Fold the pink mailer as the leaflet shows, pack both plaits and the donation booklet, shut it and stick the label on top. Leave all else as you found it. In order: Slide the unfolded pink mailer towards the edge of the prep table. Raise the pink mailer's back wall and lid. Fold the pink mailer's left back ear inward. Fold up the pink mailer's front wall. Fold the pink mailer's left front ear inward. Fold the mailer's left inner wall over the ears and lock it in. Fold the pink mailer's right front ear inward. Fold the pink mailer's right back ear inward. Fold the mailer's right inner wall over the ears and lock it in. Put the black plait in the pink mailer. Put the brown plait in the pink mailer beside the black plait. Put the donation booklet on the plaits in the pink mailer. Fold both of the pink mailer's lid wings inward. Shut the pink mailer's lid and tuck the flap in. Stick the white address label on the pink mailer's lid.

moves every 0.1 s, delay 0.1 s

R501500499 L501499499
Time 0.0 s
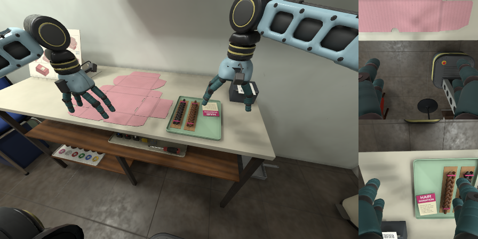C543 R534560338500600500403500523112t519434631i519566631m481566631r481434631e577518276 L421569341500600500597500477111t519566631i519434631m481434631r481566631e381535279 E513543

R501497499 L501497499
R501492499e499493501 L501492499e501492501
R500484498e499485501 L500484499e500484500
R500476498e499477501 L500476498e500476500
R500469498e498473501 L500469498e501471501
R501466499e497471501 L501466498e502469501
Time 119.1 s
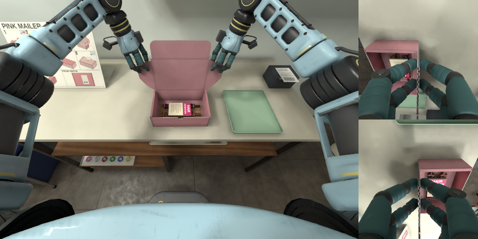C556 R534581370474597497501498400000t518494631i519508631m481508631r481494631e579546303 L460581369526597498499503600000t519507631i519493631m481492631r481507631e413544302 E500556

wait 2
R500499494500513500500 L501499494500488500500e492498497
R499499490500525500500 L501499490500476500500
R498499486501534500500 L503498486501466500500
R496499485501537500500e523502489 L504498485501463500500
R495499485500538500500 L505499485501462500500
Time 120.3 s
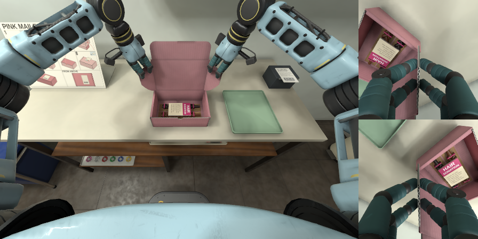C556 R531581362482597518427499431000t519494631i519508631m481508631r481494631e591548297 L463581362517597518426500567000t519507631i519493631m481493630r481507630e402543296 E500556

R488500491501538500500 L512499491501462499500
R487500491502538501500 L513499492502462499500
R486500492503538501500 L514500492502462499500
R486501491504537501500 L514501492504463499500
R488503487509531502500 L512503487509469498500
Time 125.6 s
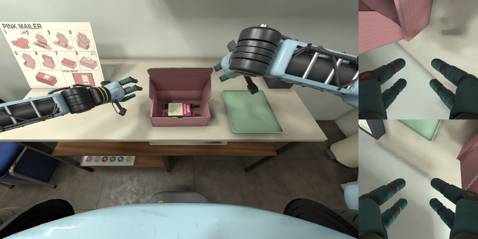C556 R541566351521562576417552480037t518473631i519527631m481527631r481474631e602545289 L447600359546549574428570499038t519527631i519473631m481473631r481527631e374549263 E500556

Le499518495
R500500500500500500500 Le500518496
Le500519495
R501500499 Le500518495
Le501519495
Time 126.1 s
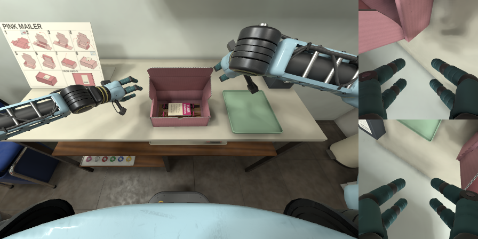C556 R541566351521562576417552480037t518473631i519527631m481527631r481474631e602545289 L447600359546549574428569498038t519527631i519473631m481473631r481527631e373557261 E500556

R500497498499499499500 L499500502498501500500t500502500i500499500m500498500r500502500e502518498
R496487496493493494500 L499502511490505500500e506512511
R491476493486487488500 L500505520482510500500t500503500i500497500m500497500r500503500e513509527
R481471488483480484500 L503506528475515499500m500498500r500502500
R471471483483476482500e478471512 L507506531472518498500t500502500i500497500m500498500r500502500
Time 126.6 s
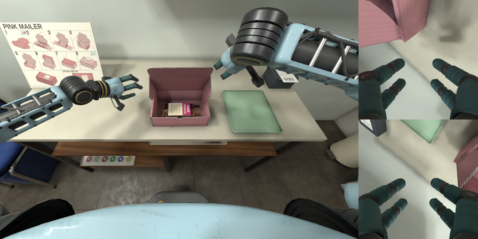C556 R538560349519569570427557464037t518473631i519527631m481527631r481474631e599540291 L446602365551561561427568492042t519530631i519471631m481471631r481529631e377562267 E500556

R458478475487472481500e475467511 L514508533470520498500
R448485469491469481500e471464510 L523511533471520499500
R441491464494466482500e468470511 L537517528476518500500
R438494462495465483500e464477513 L550523521482515503500
R436497464496465486500e463483513 L556526513489511504500
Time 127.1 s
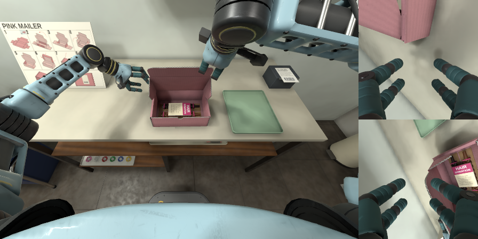C556 R514554335507574566472566430037t518473631i519527631m481527631r481474631e587527295 L460610377563576515425565487045t519531631i519469631m481470631r481530631e400565293 E500556

R434499467498465489500 L554526507494509505500
R436505479503466499500 L544521499497508504500
R440511492506469510500 L535516493499508503500
R456511500506477514500e501528509 L522510492500506501500
R476507502504487511500 L512505494
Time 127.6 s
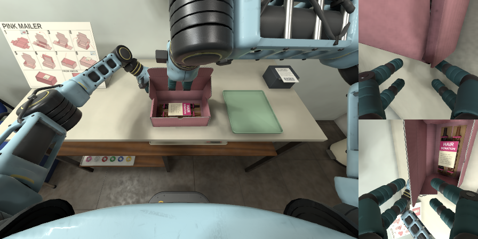C556 R490556330478571567501569428037t518473631i519527631m481527631r481474631e577528300 L475617377562579505422562493045t519531631i519469631m481470631r481530631e417567301 E500556

L504502497
hold
hold
R500500499
hold
hold
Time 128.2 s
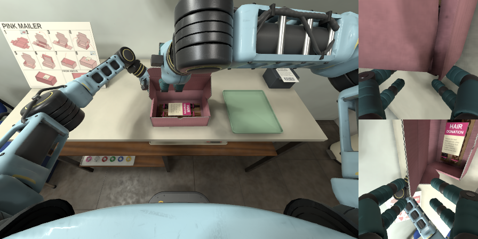C556 R489557330473569567501570428037t518473631i519527631m481527631r481474631e578531301 L476617377562579505422562494045t519531631i519469631m481470631r481530631e418567301 E500556

R500501500
hold
hold
hold
R496506516496499500500t500503500i500497500m500497500r500503500 L499499495500501501500
R491514531493498500500t500504500i500493499m500494499r500507499 L497499492500502501500
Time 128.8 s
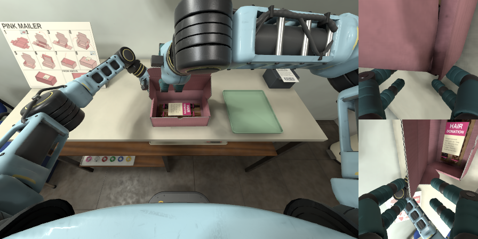C556 R489557331473569567501570428037t518473631i519527631m481527631r481474631e578532301 L476617377562579505422562494045t519531631i519469631m481470631r481530631e417567301 E500556

R488522537i500496500m500496500r500505500 L497499492
R488526533t500504500i500495500m500496500r500505500
R492520520t500503499i500495499m500495499r500505499
R496511509t500511497i500483495m500483495r500517494
Rt500503499i500495499m500495499r500506498
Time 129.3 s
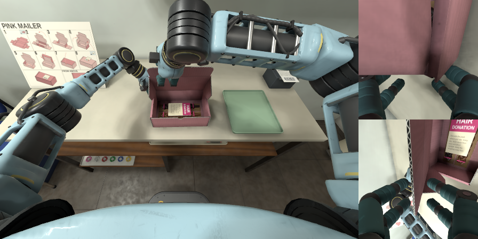C556 R484565343473573562502565424024t518479630i519519630m481520630r481481631e575537303 L475617375561579504421561495045t519531631i519469631m481470631r481530631e416567300 E500556

Rt500508498i500488496m500489496r500512496 Lt499501500
Rt500500502i500501503m500501503r500498503
Rr500494503
Rt500500502i500506503m500502503
Rt500503501i500505501m500498501
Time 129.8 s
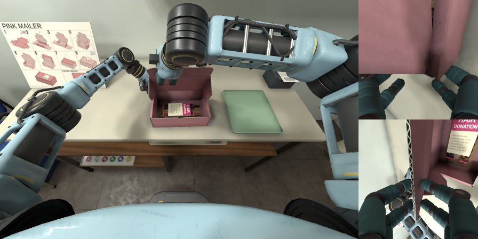C556 R484566343472573562502565424011t518485631i519512631m481513630r481486630e575537303 L475617375561579504421561495046t518532631i519469631m481470631r481530631e416567300 E500556

Rt500504500m500496500 Lt501500500
Rt500505500m500496500
Rt500505500m500496500r500499500
Rt500505500m500496500
Rt500505500m500496500
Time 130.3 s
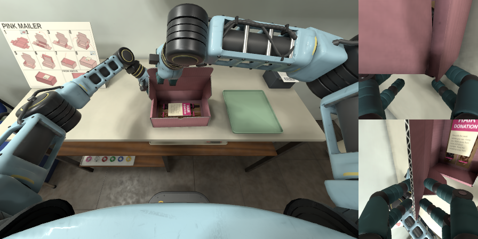C556 R484566343472573562502565424009t518491631i519516631m481508631r481483631e575537303 L475617375561579504421561495046t519532631i519469631m481470631r481530631e416567300 E500556

Rt500504498i500493498m500494498r500507498
Rt500511494i500481492m500483491r500519492
Rt500518489i500472485m500473482r500529485
Rt500518489i500475486m500472481r500525486
Ri500479488r500522488
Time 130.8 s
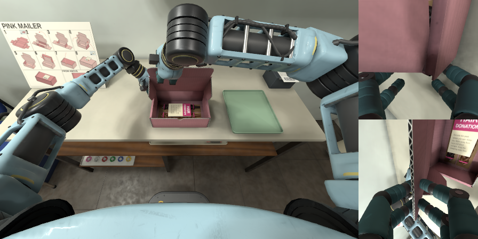C556 R484566343472573562502565424000t519495630i519508628m481505630r481491628e575537303 L475617375561579504421561495046t519532631i519469631m481470631r481530631e416567300 E500556

Rm500474482
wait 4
R501498498
hold
hold
hold
R501504493508500500500
R501508487516500501500
R501512482523501501500
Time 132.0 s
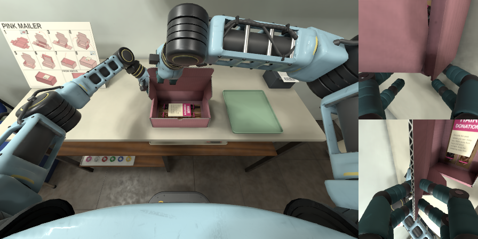C556 R484567342472569567502570429000t519495629i519508628m481505630r481491628e575537303 L475617375561579504421561495046t519532631i519469631m481470631r481530631e416567300 E500556

R501514481525500501500
R501514482525500501500
R501514484525500501500t500516491r500523487
R500513487526500501500
R500513490526500501500
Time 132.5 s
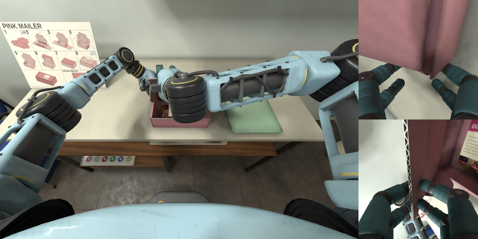C556 R485572336472540587501591458000t519495630i519508628m481504629r481490629e574540304 L475617375561579504421561495046t519532631i519469631m481470631r481530631e416567301 E500556

R500512493526500501500
R500512496526500501500m500476484r500524485
R499512498526500501500 Lt499499500
R499513501526500500500
R499515503526500500500t500517490i500481490m500477486r500526484
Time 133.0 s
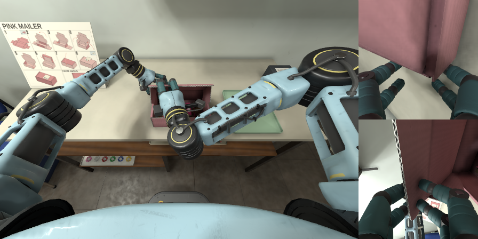C556 R484575334472510595499599490000t519494630i519507627m481503629r481489630e567545306 L475617375561579504421561495046t518532631i519469631m481470631r481530631e416567301 E500556

R499519506526500500500
R499526510525500500500e482531501
R499531513523500500500t500514492i500487493m500484490r500521488e487539499 Lt501498500
R500529512513501500500t500506498i500496498m500494497r500507497e496535498
R500522508502502500500t500501500i500503500m500500499r500496502e501526497 L501500497
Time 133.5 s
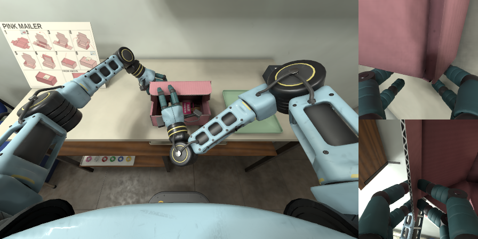C556 R484583336472476593499597525000t519491630i519505627m481505630r481492628e560556307 L475617375561579504421561495046t518531631i519469631m481470631r481530631e416567301 E500556

R500515505494503500500t500499500i500505500m500500499r500493502e506519497
R499510504490503500500t500498499i500506500m500501498r500491502e508514497 Li500500499
R499508504489502500500t500485499i500520503m500519500r500481502e508511497
R500507504488502500500t500484498i500517503m500524499r500485501e507505498
R500506504488502500500t500485498i500514503m500520501r500490501 Lt501499500
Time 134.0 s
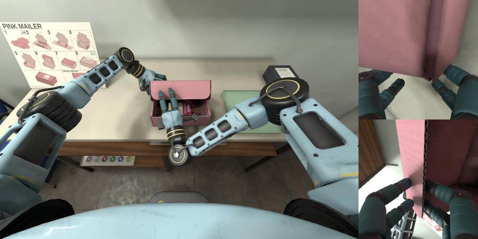C556 R484589338475484596499599516031t519473631i519520629m481520630r481476631e562562306 L475617375561579504421561495046t518531631i519469631m481470631r481530631e416567301 E500556

R500505503488502500500t500492498m500508500
R500504503489503500500t500497500i500501501m500499501
R500504503489503499500t500507500i500491498m500490498r500510498 Li500500501
R500504504489503499500t500510500i500491498
R500504504489502499500
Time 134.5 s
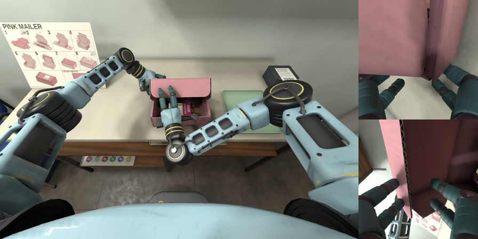C556 R484590339478498598499600502039t519467630i519522630m481524630r481472631e564563305 L475618375561579504421561495046t519531631i519469631m481470631r481530631e416567301 E500556

R500504503492502500500m500497500r500506499 Lt500499499
R500502500493501499500t500505500
R500497488488501499500r500503500
R501491475480502499500
R501484467472503498500e500494501
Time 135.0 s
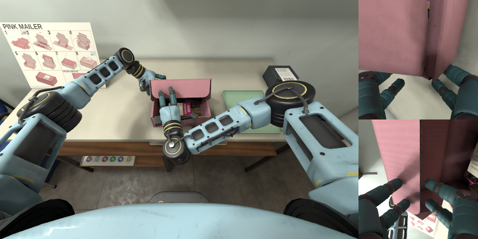C556 R484591337480511597500599489031t519470630i519517629m481519629r481479630e565562305 L475618375561579504421561495045t519531630i519469631m481470631r481530631e416567300 E500556

R501479466468504498500t500504500i500498500m500498500r500503500e498488503
R501472470466504497500t500499500i500499500m500499500r500501500e495488503 Lt500500501
R501467476465504496500t500497500i500501500m500501500r500499500e491483503
R500463484464504495500t500495500i500503500m500503500r500497500e491470504
R500460492463504494500t500499500i500509501m500507501r500493500e492455503 Le502499501
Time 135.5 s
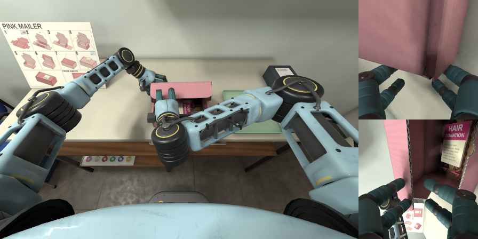C556 R484582325487553584501584446029t519472630i519517629m481519629r481480630e562556306 L475617375561579503421561495046t519531631i519469631m481470631r481530631e416567300 E500556

R499457506462505494500i500510502m500508501r500493501e494446501
R498456521462505494500t500501501m500507501r500494501e493442497
R498465540465503495500i500506501m500505501e492450495
R498477553471502497500e487466495
R499488543481501499500
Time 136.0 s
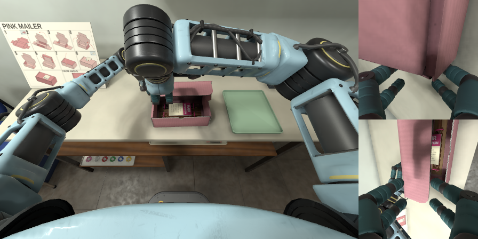C556 R484566335499591542503542409040t519471631i519528631m481528631r481472631e558535306 L475618375561579504421561495046t519531631i519469631m481470631r481530631e416567300 E500556

R500495525r500499500
Rm500501500
hold
hold
hold
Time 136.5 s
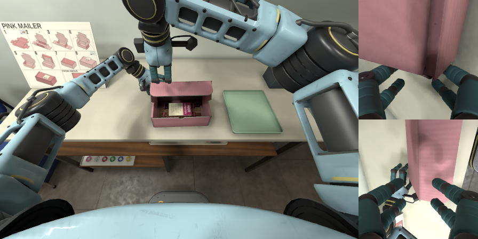C556 R484565341499594535503535406041t519471631i519528631m481529631r481471631e556533305 L475617375561579504421561495045t519531631i519469631m481470631r481530631e415567300 E500556

Lt500501500
hold
R501501499
hold
hold
hold
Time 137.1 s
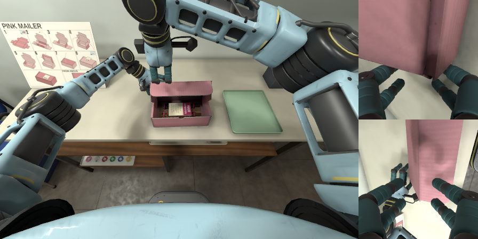C556 R484566341499594535503535406041t519471631i519528631m481529631r481471631e556534305 L475617375561579504421561495046t519531631i519469631m481470631r481530631e415567300 E500556

hold
R503511495500499500500 L502499498
R504522491
R505529489
R504530489 L502499499t500499500
R502529492500499501500
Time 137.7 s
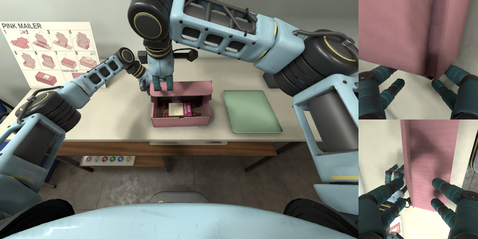C556 R485574338499594535503535406041t519471631i519528631m481529631r481471631e559538306 L475617374561579504421561495046t519532631i519469631m481470631r481530631e416567300 E500556

R501529494501499501500
R501530496503499500500
R501530499504500500500
R501530502504500500500i500501501
R500530504504500500500
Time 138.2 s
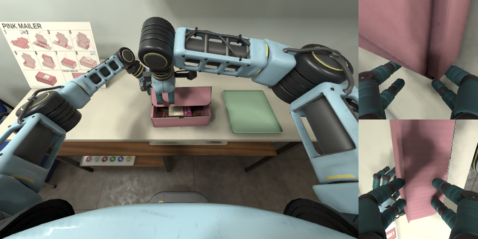C556 R485586338498592538504538408042t519471631i519529631m481529631r481471631e561544307 L475617375561579504421561495046t519531631i519469631m481470631r481530631e416567301 E500556

R500530504
R500530504503500500500 Lt499500499
R501529499507500501500
R501528494511500501500t500497500i500501500m500501501r500498500
R501523490511500501500i500501500m500501501r500497501
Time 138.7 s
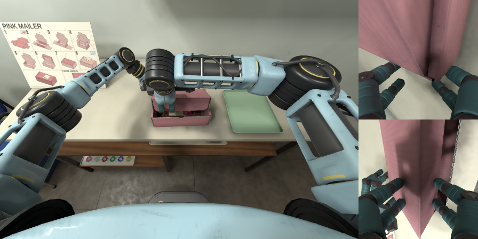C556 R485599338498588547504547412045t519470631i519531631m481531631r481470631e562549307 L475617375561579504421561495046t518531630i519469631m481470631r481530631e416567301 E500556

R501517489t499494500i500504500m500504501r500494501 Lt501500500
R501510491502500500500t499495500r500494500 Li500500499
R501506493497500500500t500494500i500506500m500506500r500492500
R501504494494500500500t500497500 Lt501500501
R501503494494500500500t500496500i500507500m500507499r500494500 L500500498500500500500
